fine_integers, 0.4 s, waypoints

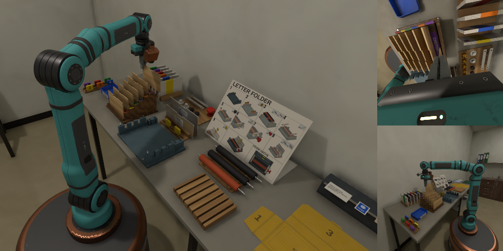R 565 257 237, 0 0 -100, 100 -8 0, 3. Camera -162 -809 802, 58 56 -59, 72 -69 6
56474,25747,23659,-23082,-21296,47,335

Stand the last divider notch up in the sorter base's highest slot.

56987,31585,23210,-23085,-21294,67,0
